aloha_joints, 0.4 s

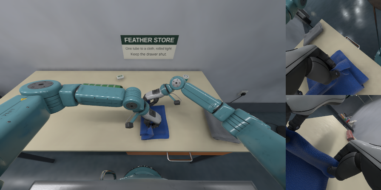R joints 56 27 -58 84 88 -62 -51, 485 -34 883, 0 18 -98, 2 98 18, 3, tips 14 41 122, 16 60 125, 4 58 125. L joints 81 20 -97 108 73 -54 -1, 351 -37 884, 0 14 -99, 2 99 14, 2, tips 15 -43 122, 19 -59 125, 4 -59 125. Torso joints 318. Base. Head 0 49. Camera 143 0 1370, 66 0 -75, 0 -100 0
[1.408, 0.344, -1.690, 1.885, 1.269, -0.944, -0.024, 0.02, 0.015, -0.043, 0.122, 0.019, -0.059, 0.125, 0.004, -0.059, 0.125, 0.977, 0.465, -1.005, 1.469, 1.542, -1.087, -0.884, 0.03, 0.014, 0.041, 0.122, 0.016, 0.060, 0.125, 0.004, 0.058, 0.125, 0.318, 0.000, 0.000, 0.000, 0.002, 0.851]

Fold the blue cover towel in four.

[1.398, 0.202, -1.709, 1.756, 1.245, -0.991, 0.027, 0.01, 0.019, -0.067, 0.110, 0.020, -0.039, 0.117, 0.005, -0.048, 0.120, 0.917, 0.508, -0.959, 1.403, 1.689, -1.070, -1.089, 0.00, 0.019, 0.066, 0.110, 0.019, 0.038, 0.115, 0.005, 0.048, 0.120, 0.319, 0.000, 0.000, 0.000, 0.003, 0.851]
